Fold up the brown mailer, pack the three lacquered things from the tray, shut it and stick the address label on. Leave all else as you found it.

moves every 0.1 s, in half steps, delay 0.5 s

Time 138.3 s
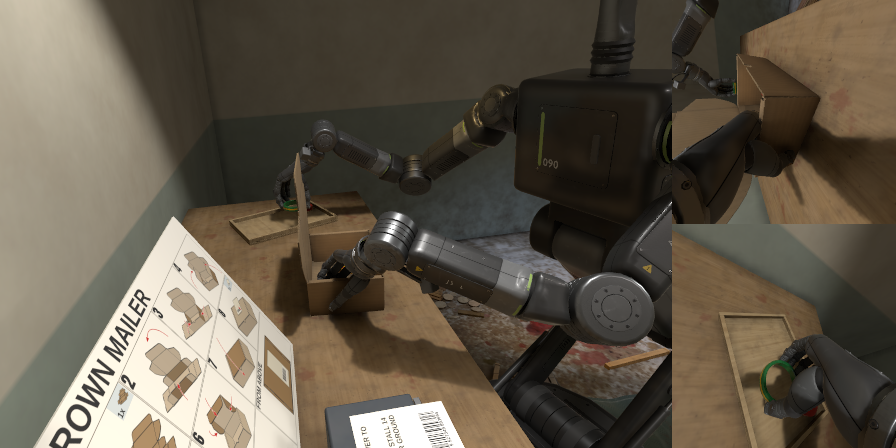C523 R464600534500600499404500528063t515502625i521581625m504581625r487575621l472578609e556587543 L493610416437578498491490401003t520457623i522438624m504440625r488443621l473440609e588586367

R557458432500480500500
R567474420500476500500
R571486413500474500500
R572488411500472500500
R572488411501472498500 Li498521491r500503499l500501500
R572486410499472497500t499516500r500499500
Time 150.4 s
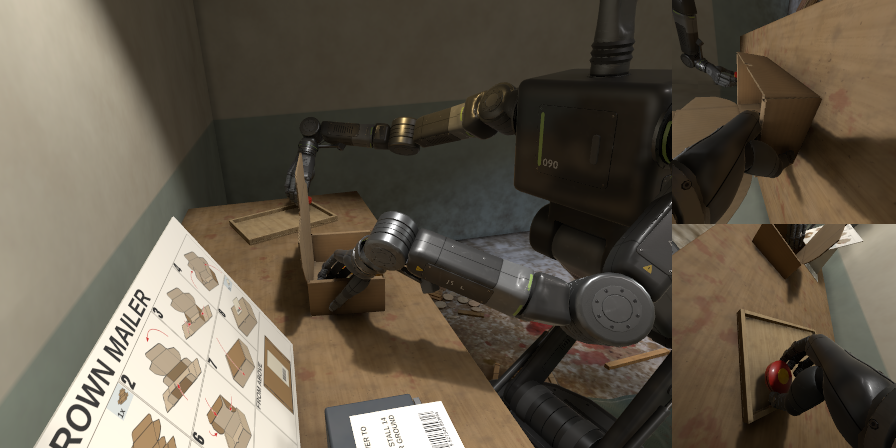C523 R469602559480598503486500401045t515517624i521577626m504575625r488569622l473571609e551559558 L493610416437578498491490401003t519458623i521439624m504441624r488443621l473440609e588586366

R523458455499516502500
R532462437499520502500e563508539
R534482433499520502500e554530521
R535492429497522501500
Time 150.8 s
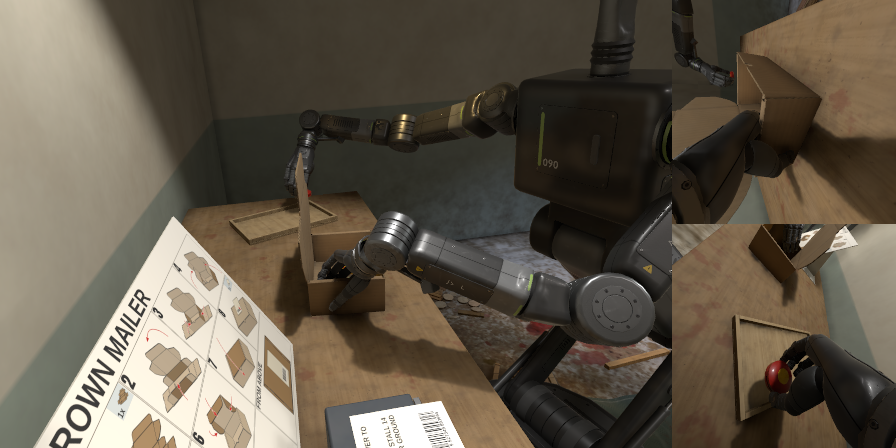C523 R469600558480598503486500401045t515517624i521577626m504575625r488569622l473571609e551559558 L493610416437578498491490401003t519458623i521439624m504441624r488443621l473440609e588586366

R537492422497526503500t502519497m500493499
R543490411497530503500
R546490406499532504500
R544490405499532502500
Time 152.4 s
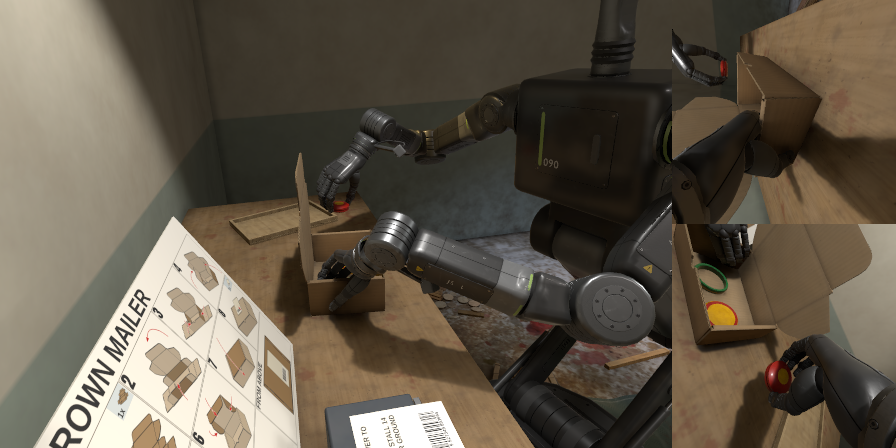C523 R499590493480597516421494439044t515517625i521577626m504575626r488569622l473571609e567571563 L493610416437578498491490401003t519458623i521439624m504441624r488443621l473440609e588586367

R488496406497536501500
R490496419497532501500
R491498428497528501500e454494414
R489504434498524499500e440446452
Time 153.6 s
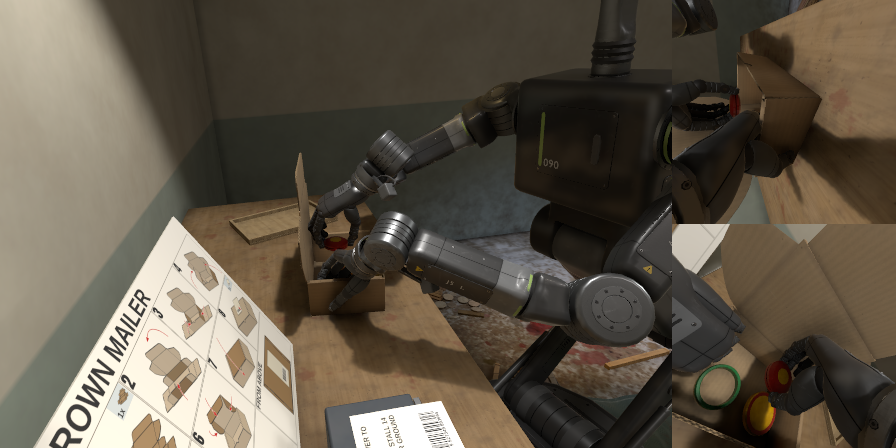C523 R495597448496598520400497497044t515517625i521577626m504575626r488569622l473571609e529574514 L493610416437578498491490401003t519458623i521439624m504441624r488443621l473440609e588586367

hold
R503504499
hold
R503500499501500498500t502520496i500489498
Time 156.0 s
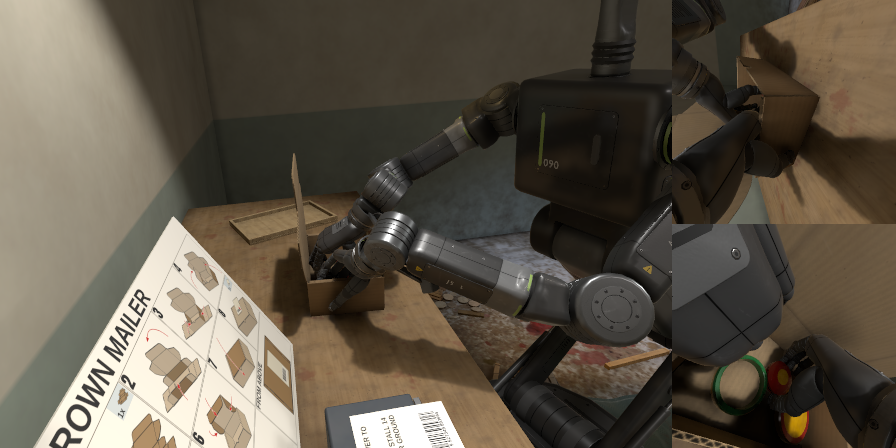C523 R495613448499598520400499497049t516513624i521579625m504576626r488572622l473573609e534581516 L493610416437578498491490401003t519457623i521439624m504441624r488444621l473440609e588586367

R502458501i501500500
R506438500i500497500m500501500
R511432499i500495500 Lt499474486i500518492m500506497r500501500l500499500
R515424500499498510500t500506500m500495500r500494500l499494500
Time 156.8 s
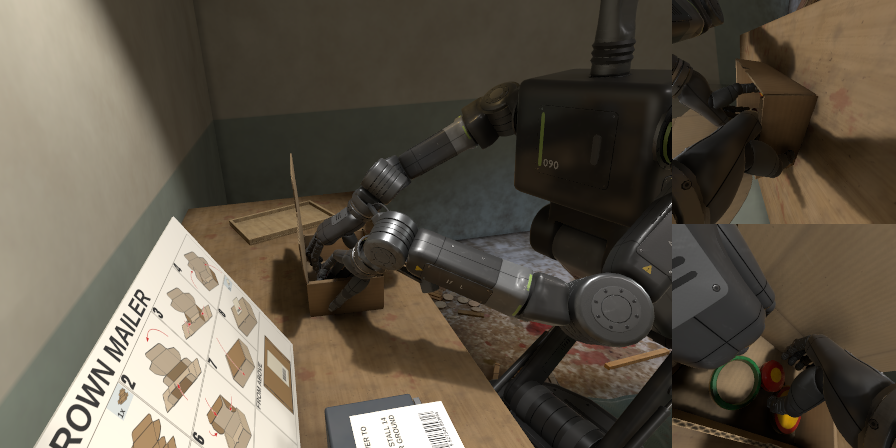C523 R496603449499598520400500497060t515511625i521585625m504586625r488583622l473585609e531578515 L493610416437578497491490401002t519457623i519439624m505441624r489444620l473441609e588586367

R498396514471480531500t501508498i500497499m500498499r500498500l500498500e510470562 Lt500474487i501518492r500502499
R496394513470478528500t500499500i500499500m500500501l500498500
R496396511470478528500t500504500i500495500m500498500
R492398512470480528500t501509498i500493499m500497499
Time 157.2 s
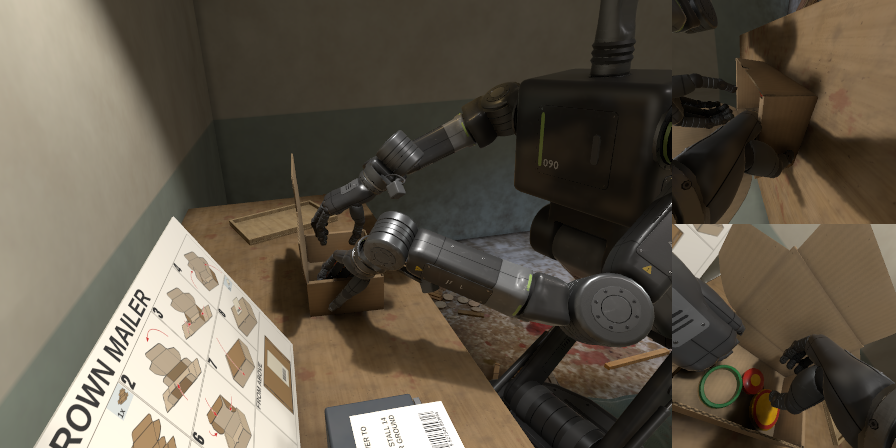C523 R497584449476597510403477493036t515522625i521572625m504573625r488571622l473573609e530572519 L493610416438578497491490401003t518457623i519438624m505440624r489443621l473441609e588586367

R486402510470480528500t500499500i500499500m500499500
R464416508476484524500t500503500i500498500m500498500e523474553
R435444501485490514500t499494502i500502501m500499501
R432470497494496506500
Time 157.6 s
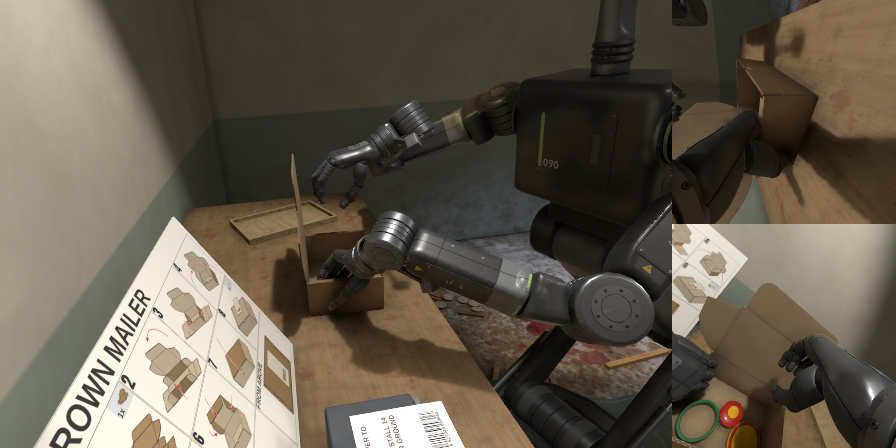C523 R495565451459590488410458487031t515525624i521571625m504572625r488570622l473572609e532566532 L493610416437578497491490401003t519457623i519439624m505441624r489443621l473441609e588586367

R461488496i500502500
hold
R503498499
hold
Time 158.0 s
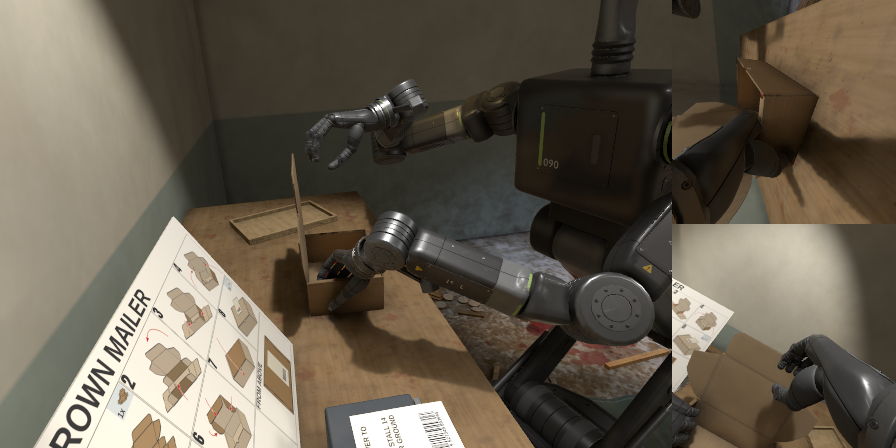C523 R489546452447578467421440486024t516529624i521567625m504569625r488569622l473572609e536561541 L493610416437578497491490401003t519457623i519438624m505441624r489443621l473441609e588586367

hold
R503498499
R503498497 L503502497
R502498492500498500500 L504502493 B500500497
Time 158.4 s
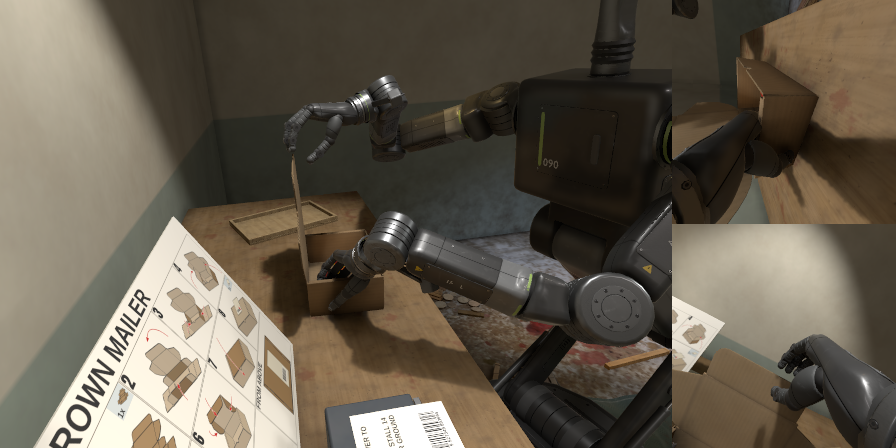C523 R482544452446577465422439486029t515525625i521569625m504569626r488569622l472572609e536561541 L493610416437578497491490401003t519457623i519438624m505441624r489443621l473441609e588586367

R502498486 L504502487501498503500 B500500494
R502496480500496500500 L506502481501496503500 B500500491
R502496473500496500500 L508502475500496500500 B500500489
R501498469500494500500 L509502471500496500500 B500500486
R501498465500492500500 L510502468500494500500 B500500484
R502498459499492502500 L512502462501492503500 B500500482
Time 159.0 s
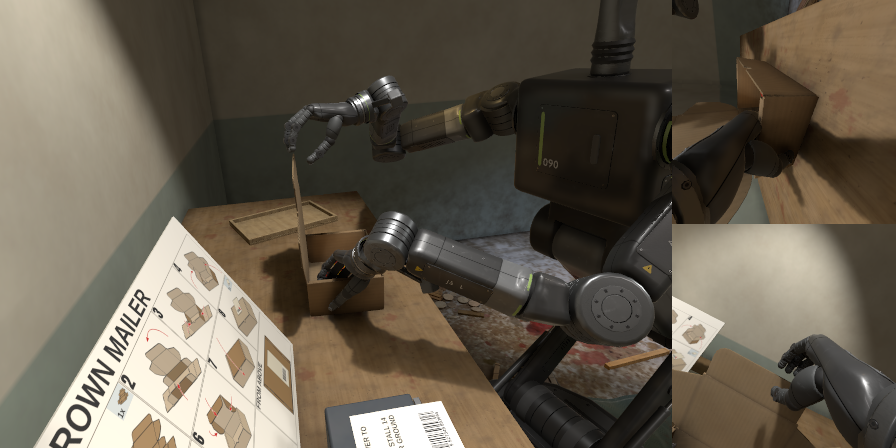C523 R482544452446577465422439486029t515525625i521569625m504569626r488569622l472572609e536562541 L493610416437578498491490401003t519457623i519438624m505441624r489443621l473441609e588586366

R504498455499492502500 L513502460501492503500 B500500480
R502498453500492500500 L514502456500492500500 B500500479
R500496452500490500500 L512502456500492500500 B500500478
R501498450500490500500 L512502454500490500500 B500500478
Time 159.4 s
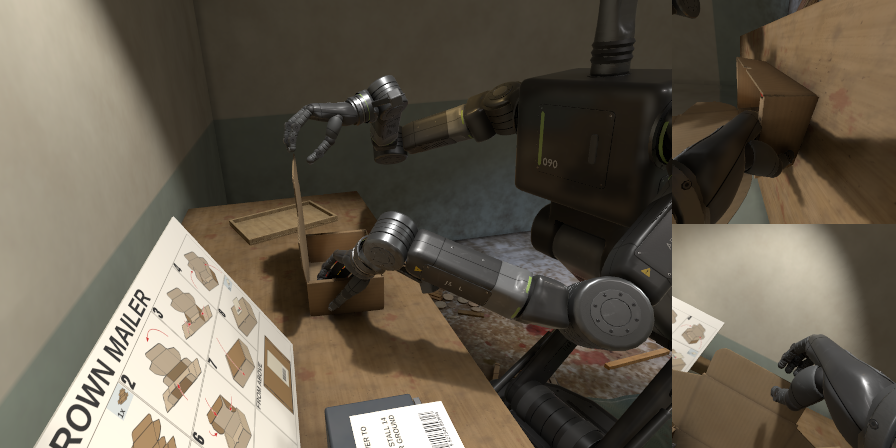C523 R482544452446577465422439486029t515525625i521569625m504569626r488569622l472572609e537563540 L493610416437578498491490401003t519457623i519438624m505441624r489443621l473441609e587587365

R503498451500490500500 L514502454499490502500 B500500478
R501496450500490500500e480498469 L512502454499490502500 B500500478
R501496450500490500500 L512502454502490501500 B500500478
R502498453500492500500 L512500456502492501500 B500500479
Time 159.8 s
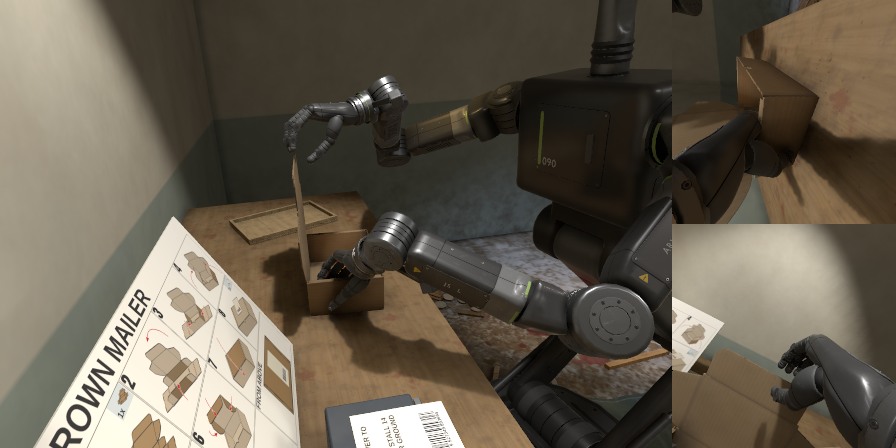C523 R482544452446577465422439486029t515525625i521569625m504569626r488569622l473572609e539564538 L493610416437578498491490401003t519457623i519439624m505441624r489443621l473441609e585588363

R502498459499492502500 L511500459500492500500 B500500481
R502498461499492502500 L511502464499492502500 B500500482
R503498465500492500500 L510502468499492502500 B500500484
R501498471 L509502471 B500500487
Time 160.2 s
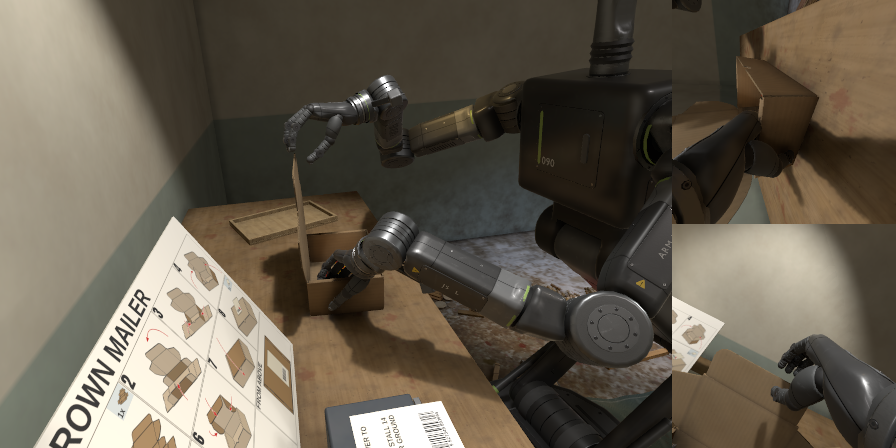C523 R482544452446577465422439486029t515525625i521569625m504569626r488569622l472572609e541565538 L493610416437578498491490401003t519457623i519438624m505440624r489443621l473441609e584590360

R501498477500496500500 L507500477500496500500 B500500490
R502498482 L505502483 B500500492
R504498489500498500500 L504502489502498501500 B500500495
R502498494
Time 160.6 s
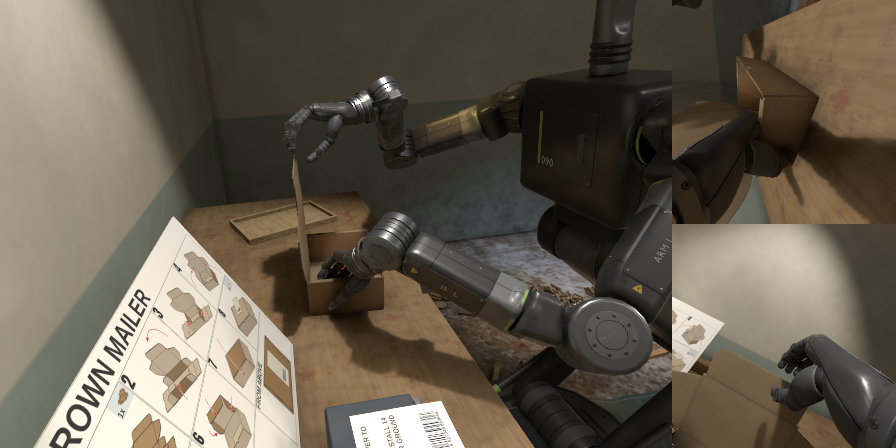C523 R482544452446577465422439486029t515525625i521569625m504569626r488569622l473572609e543565537 L493610416437578498491490401003t519457623i519438624m505440624r489443621l473441609e583591358

Lt501474486i501519492r499501500l500499500
hold
hold
R501512498 L503498499t500475487i499518492r500502499
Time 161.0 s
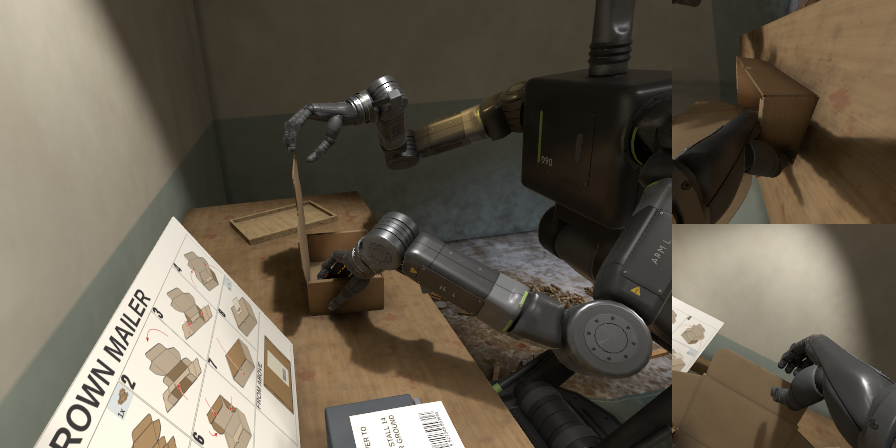C523 R482544452446577465422439486029t515525625i521569625m504569626r488569622l472572609e544565536 L493610416437578498491490401003t519457623i519438624m505440624r489443621l473441609e582591357

R500524500 Lt500477489i499517493m500506497l500501500
R502532501501500503500 Lt500479490r501502500
R504528501t500504500i500498500m500497500r500497500l500497500 Lt500480491i500516494m500505498
R503520499t500507500m500494500r500495500l500495500 Li500515494r500501500l500499500
Ri500501500r500495500l500495500 Lt499481491r500499500
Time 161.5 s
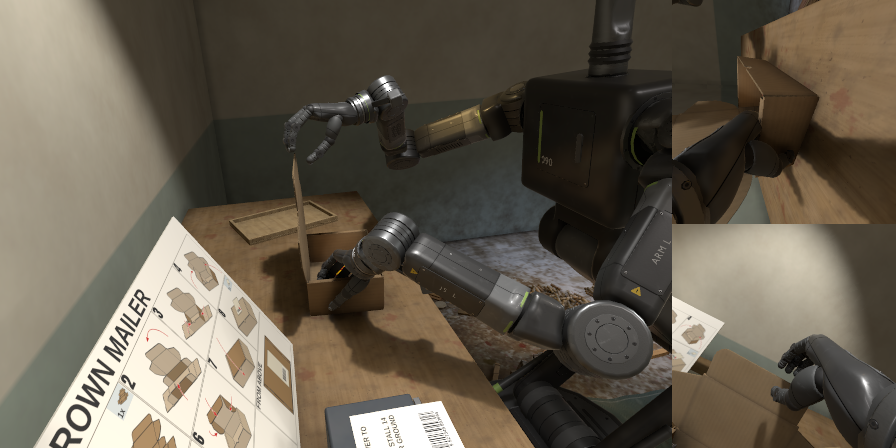C523 R482544452446577465422439486029t515525625i521569625m504569626r488569622l473572609e544566536 L493610416437578498491490401003t519457623i521438624m505440624r487443621l473440609e582591357

Rt500506500m500494500r500495500l500495500
Rt500506500m500494500r500495500l500495500 Lt499482492r500501500
Rt500505500m500494500r500495500l500495500 Lr500503499l500501500
Rt500506499m500494499r500495500l500495500
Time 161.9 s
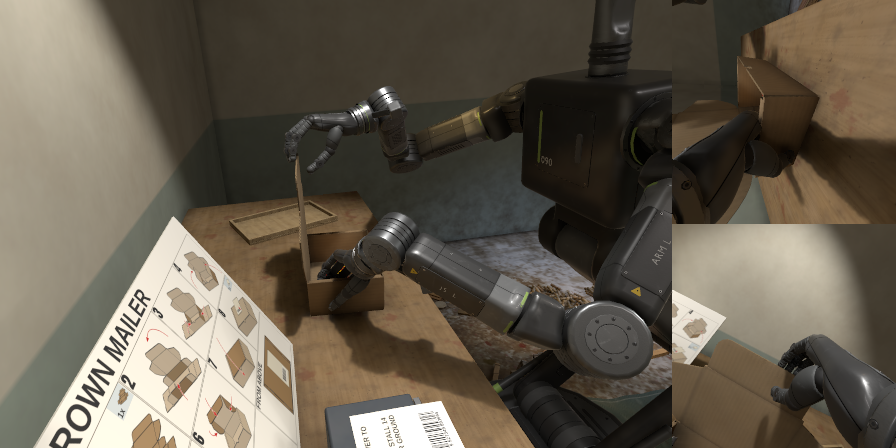C523 R481551452445576466423438486024t515528625i521568625m504566626r488567622l472569609e547570538 L493610416437578498491490401003t519457623i520438624m505440625r488443622l473441609e582591357

Rt500506499m500494499r500495500l500495500 Li500514495r500500499
Rt500505500m500494500r500495500l500495500
Rt500501500m500499500r500497500
Rt501509496i500495499m500498498r500502500l500502500
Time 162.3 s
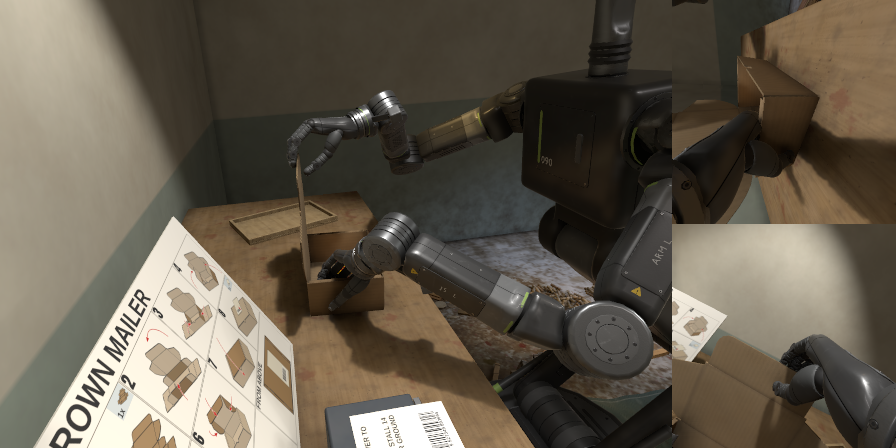C523 R481551452445576466423438486014t515536625i521570625m504559626r488560622l473562609e547570537 L493610416437578498491490401003t519457623i520438624m505440625r488442622l473440609e582591357

R503498499t502519491i500489497m500495496
R506498500499500502500t503525487i499486496m501492495
R521500500498500512500t502519490m501489494
R535504503496502526500t501517492m501488494l500499500
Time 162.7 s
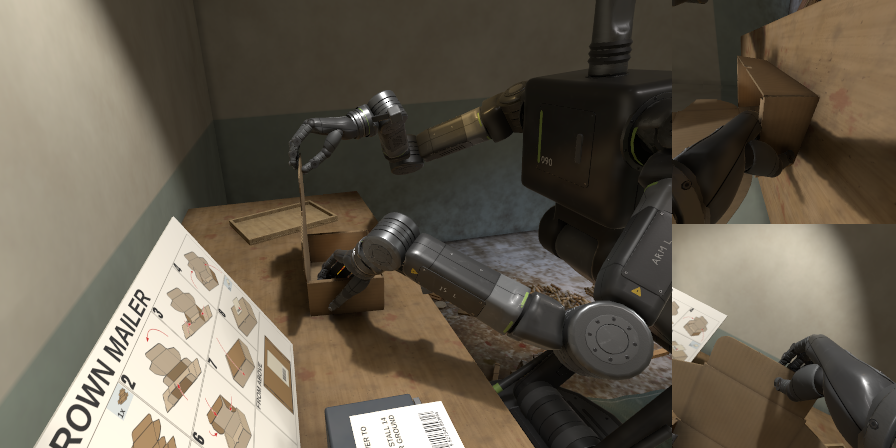C523 R481551452445576466423438486008t515540625i521570625m504554626r488555622l472557609e547570537 L493610416437578498491490401003t519457623i520438624m505440625r488442621l473441609e582591357

R541510502494500534500r500499500
R541516504492500537500
R535522503492500539500i500491497m501487493l500498499e555556519
R530528503492502537500 Li500515494
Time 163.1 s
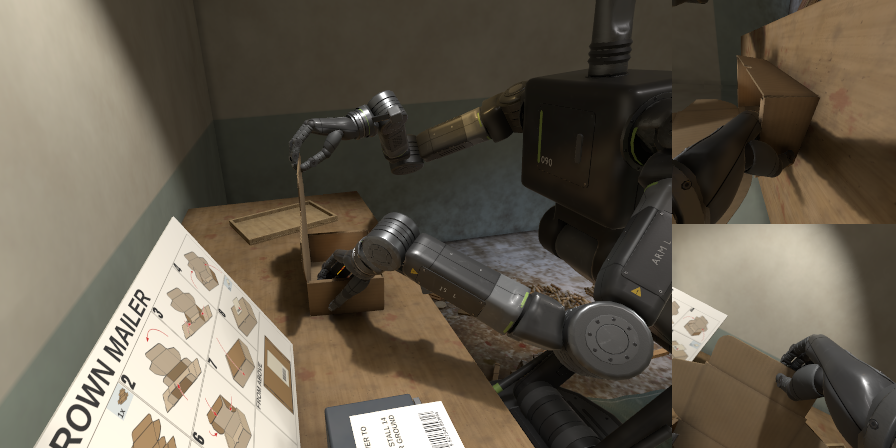C523 R483551452443575465424436486000t516547621i520563624m504556626r488557622l473559609e548571538 L493610416437578498491491401003t519457623i520438624m505440625r488442621l473441609e582591357

R525538501494500534500
R518546502494500532500t500514493i500489497m501485492
R510556501495502528500r500496498l501498500
R504560501494502525500t499511495i500489497
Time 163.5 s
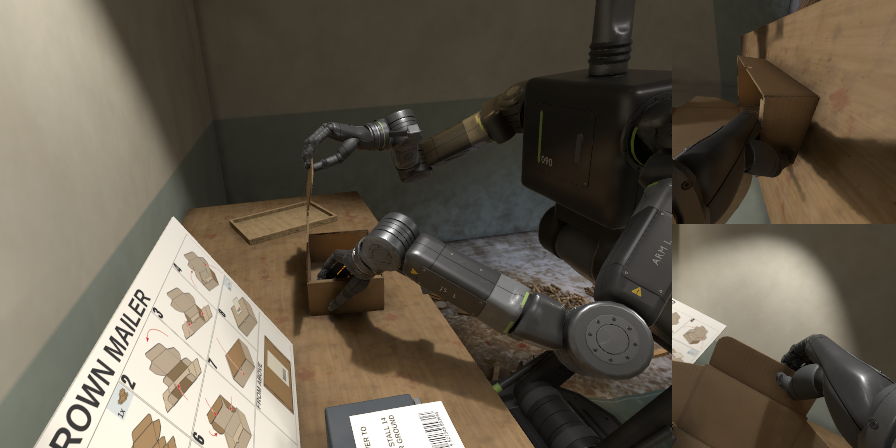C523 R490553452426556462443418490000t516547621i520563624m504556626r488557622l472559609e557581542 L493610416437578498491490401003t519457623i520438624m505440625r488442621l473441609e582591357

R494564500495502523500t501514493i500491497m502489495e566558477
R485564502495502523500e558550470
R479558500495502523500t502518490i500495498l500499500e539538468
R477552499493502521500e521526473
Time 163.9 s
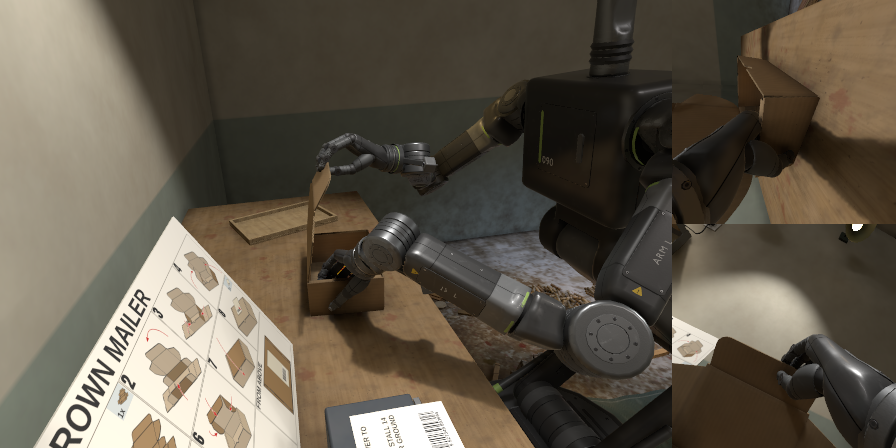C523 R494557453416537460463407493000t517550620i521564624m502558626r488558622l472560609e570593543 L493610416437578498491490401003t519457623i520438624m505440625r488442621l473441609e582591357

R484538499494500513500t503521489i499497499m502485494r501492497e507512483
R490522499t502516492i500498499m502487495r501493498
R497506501500500487500t501506498i500499500m500495499r500497499l500499500
R503494503500500479500t500500499i500501500m499499500r500499500l500501500
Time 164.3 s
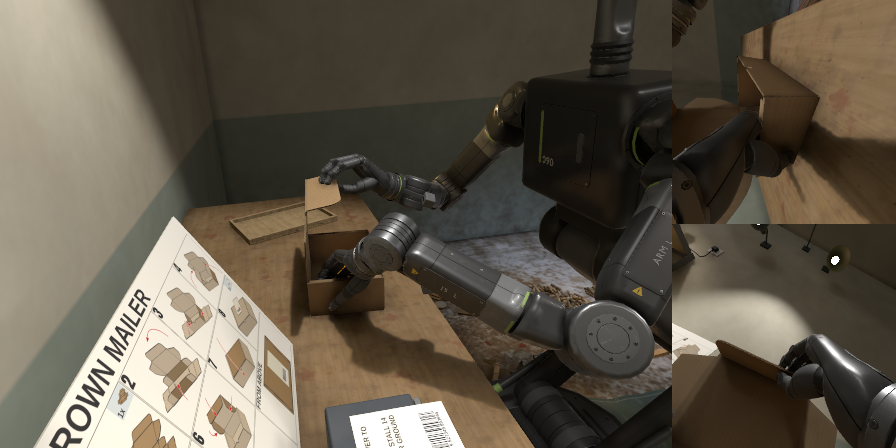C523 R494566453410518460482402495000t516547622i521561623m502561627r487561623l473559609e580603538 L493610416437578498491491401003t519457623i520438624m505440625r488442621l473441609e582591357

R507482504500500479500t500500499i500502500m499501499r500501500
R512474508500498479500t500501499i501500500m500499499r500499500 Lt499486494i500512496m500504498r500500501
R531458520500498475500i500501500m500499500r500499499 L500498500t500495498i500504499m500502499r500500501
R549450536497498470500t500497500i500503500m500503500r500503499l500503500 Lt500501500i500499500m500499500r500499500l500499500
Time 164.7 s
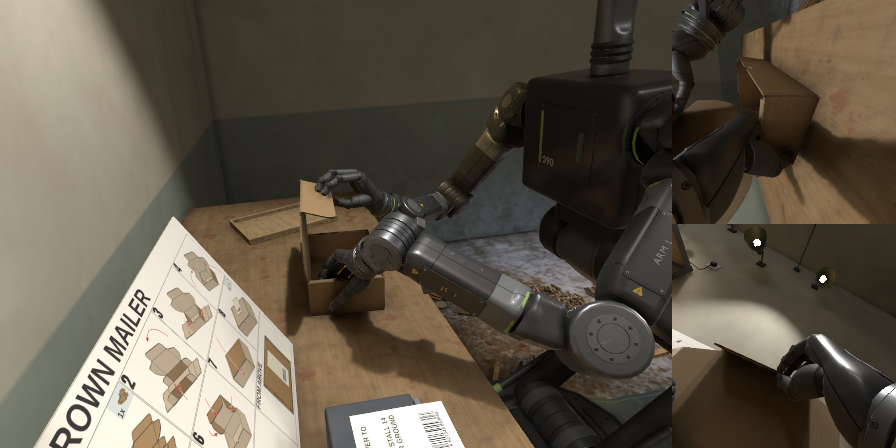C523 R492569453409510460491400497002t516545623i521560623m503563628r487563623l472560610e581604536 L493610416437578498491490401003t519457623i520438624m505440625r488442621l473441609e582591357

R540462546491496462500t500484502i500513501m501509499r500509499l500508500 L502496501t500501500i500499500m500499500r500499499l500498500
R517480552485494453500t499482502i500515501m501507498r501508499l501508500 L502494501t500502500i500498500m500498500r500498499l500497500
R496494551482492450500t499485502i500510502r501503499l500508499 L500486500t500502500i500498500m500498500r500497500l500497500
R488500551480492450500i500503501m501499499 L503472499500498500500t499508500i500494500m500494500r500493500l500493500
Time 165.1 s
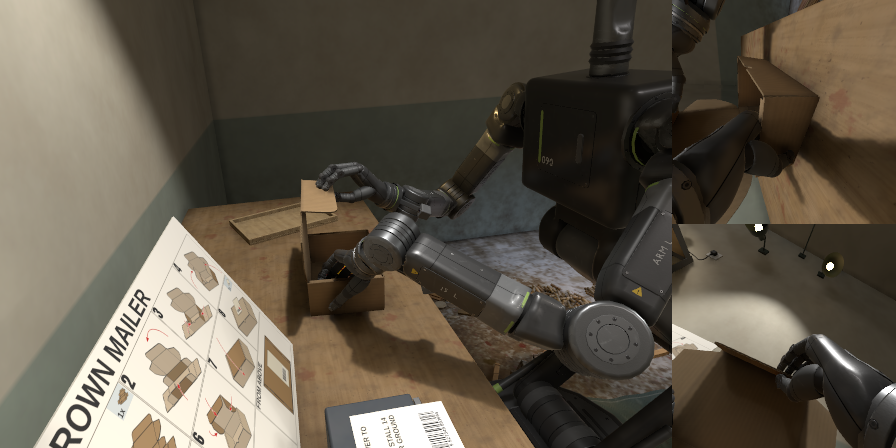C523 R494566454411522459478402496004t516544622i522562623m502564627r487564624l473561610e582602539 L493610416437578498491491401004t519457623i520438624m505440625r488442622l473441609e582591357

R484504552480492452500i500498500 L516442495504488495500t497514500i500491500m500493500r500491501l500491500
R486504552480492452500t500498500i500496500e499418565 L530420491507476490500t497513501i501493501l499492500
R486504552478492451500i500496500e504412562 L538418487513464485500i501497501r500496500
R484502552478494449500i500496500 L538436480517456480500t498504501i501501501r500498500
